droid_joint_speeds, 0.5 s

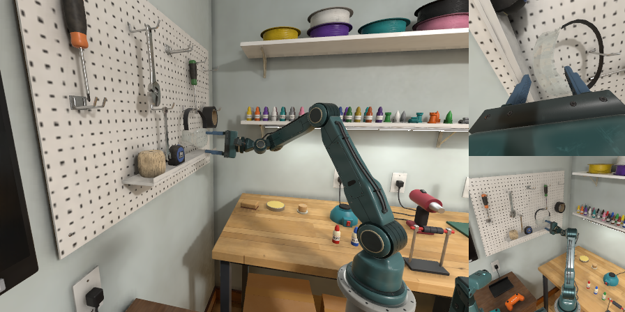R joints 48 30 93 -60 -22 64, 566 -283 388, 99 10 6, -5 -4 100, 68. Camera 260 576 509, 21 -96 -20, -98 -22 1

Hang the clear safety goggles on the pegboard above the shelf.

[0.30, -0.20, 0.41, -0.35, 0.08, -0.28, 0.02]
